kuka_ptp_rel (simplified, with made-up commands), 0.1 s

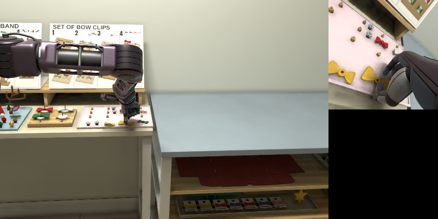R joints 90 68 -124 100 47 -27 55, 496 -313 19, 0 0 -100, 99 15 0, 10, tips 14 23 91, 14 55 91, 5 36 63, -9 34 56, -18 33 50. Torso joints 612. Base. Camera -618 -817 578, 88 28 -38, 31 -95 3

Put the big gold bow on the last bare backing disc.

PTP_REL {A1 -0.99, A2 -0.24, A3 0.43, A4 -0.33, A5 -1.02, A6 0.26, A7 0.84}
GRIP(9.9)
